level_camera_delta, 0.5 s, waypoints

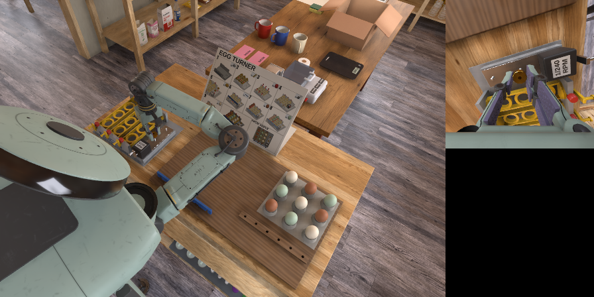R -237 901 750, 1 100 0, -79 0 -62, 25. Base. Camera 985, 3 80 60, 100 -4 0

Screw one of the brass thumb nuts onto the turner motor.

R500513500500500500475 B500500500
